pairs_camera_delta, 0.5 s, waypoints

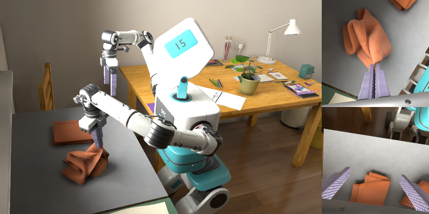R -258 -101 1587, -8 87 48, 37 48 -80, 128. L -256 153 1292, -1 78 63, 48 -55 68, 3. Base. Camera 1739, 8 -87 -49

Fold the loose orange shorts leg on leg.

R: position x=+0 y=+0 z=+0 | L: position x=-1 y=-47 z=-21 rotation rx=+8.6 ry=-11.8 rz=-8.2 grip=-3 | base forward=+0 left=+0 turn_left=+0.0
